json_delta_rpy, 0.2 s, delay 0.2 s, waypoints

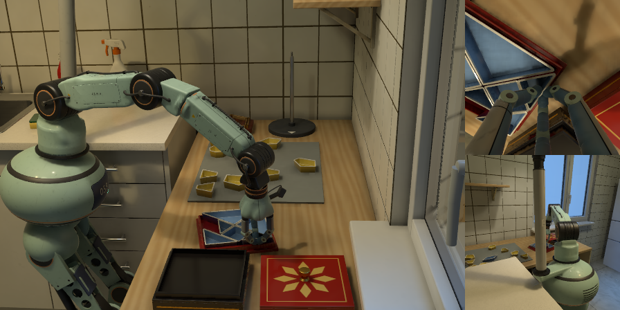R 589 -267 40, -3 12 -99, 24 -96 -13, 0, tips 0 -9 146, 5 4 146, -5 4 146. Base. Camera 698 -1670 876, -11 92 -38, 99 10 -4

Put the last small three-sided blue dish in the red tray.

{"arm": {"position": {"x": 0.2, "y": -0.1, "z": -0.2}, "rotation": {"roll": 0.1, "pitch": -0.1, "yaw": -0.5}, "thumb": {"thumb_x": 0.0, "thumb_y": 6.5, "thumb_z": -3.5}, "index": {"index_x": -7.5, "index_y": -4.5, "index_z": -5.0}, "middle": {"middle_x": 7.5, "middle_y": -4.5, "middle_z": -5.0}}, "base": {"forward": 0.0, "left": -0.1, "turn_left": 0.0}}
